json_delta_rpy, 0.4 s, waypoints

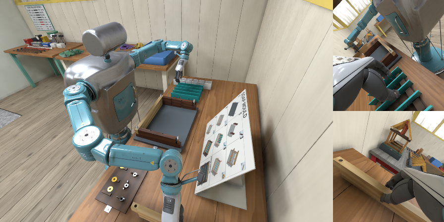R 670 -491 56, 21 0 -98, 0 -100 0, 14, tips 16 33 126, 22 61 127, 3 62 127. L 396 346 130, -3 4 -100, 5 100 4, 45, tips 15 -17 125, 21 -76 125, 4 -77 125. Base. Camera 726 -631 660, -33 71 -63, 93 37 -7

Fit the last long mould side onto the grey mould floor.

{"right": {"position": {"x": -11.5, "y": 4.7, "z": 91.4}, "rotation": {"roll": 0.0, "pitch": -0.1, "yaw": 0.0}, "grip": 0.00, "thumb": {"thumb_x": 1.3, "thumb_y": 32.5, "thumb_z": -12.4}, "index": {"index_x": -1.6, "index_y": -15.8, "index_z": -5.3}, "middle": {"middle_x": 1.3, "middle_y": -13.9, "middle_z": -6.2}}, "left": {"position": {"x": -0.4, "y": 0.3, "z": 0.4}, "grip": 0.46, "thumb": {"thumb_x": 0.1, "thumb_y": -0.1, "thumb_z": 0.0}, "index": {"index_x": 0.0, "index_y": 0.2, "index_z": 0.0}, "middle": {"middle_x": 0.0, "middle_y": -0.2, "middle_z": -0.3}}, "base": {"forward": 0.0, "left": -0.1, "turn_left": 0.0}}
